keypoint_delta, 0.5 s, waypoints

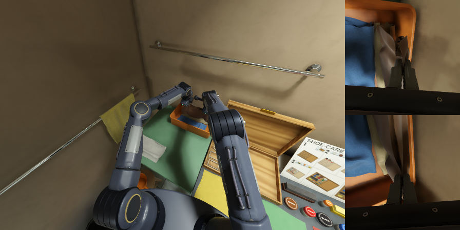R 259 578 614, 24 87 43, 43 -49 76, 3. L 124 578 697, 24 87 43, 44 -49 75, 3. Base. Head 15 45. Camera 736, 0 71 70, 100 0 0

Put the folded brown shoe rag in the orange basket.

R489542479471516451469530447 L487541479470530449473517452 B500500500 E501500
